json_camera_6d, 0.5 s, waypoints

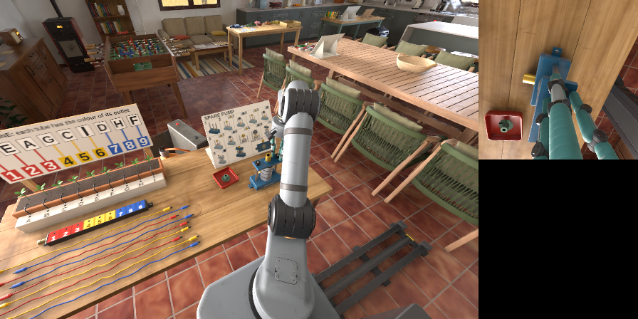R 190 -23 926, 0 71 71, 99 8 -9, 33. Camera 806, 0 -71 -70
{"arm": {"position": [0.190, -0.023, 0.926], "rotation": [0.120, -0.701, 0.703, 0.993, 0.081, -0.088], "gripper": 0.033}}

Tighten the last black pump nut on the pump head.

{"arm": {"position": [0.190, -0.023, 0.926], "rotation": [-0.874, -0.343, 0.344, 0.486, -0.613, 0.623], "gripper": 0.033}}
